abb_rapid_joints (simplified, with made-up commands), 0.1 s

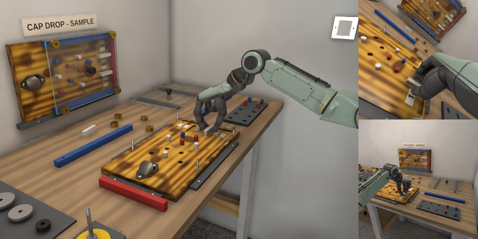R joints -32 -2 113 5 -71 -7, 468 288 47, 3 3 -100, 77 64 4, 25, tips 20 33 149, 31 76 150, 9 77 150, -14 48 74. Torso joints 741. Base. Camera -375 684 455, 87 -30 -39, -32 -95 0
MoveAbsJ [-32.1,-2.4,112.9,5.4,-71.4,-7.4], v10, fine, tool0;
g_MoveTo 25.0;
Set_thumb [19.6,32.7,148.7];
Set_index [30.9,76.5,150.1];
Set_middle [8.7,77.0,149.8];
Set_ring [-13.6,48.1,73.8];
Set_torso [741.2];
Set_base [0.0,0.0,0.0];

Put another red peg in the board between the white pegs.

MoveAbsJ [-29.9,-1.1,116.2,6.9,-76.3,-9.3], v200, fine, tool0;
g_MoveTo 25.1;
Set_thumb [19.6,33.8,148.7];
Set_index [30.9,77.0,150.1];
Set_middle [8.7,76.8,149.8];
Set_ring [-13.6,48.3,78.1];
Set_base [0.1,0.0,0.0];
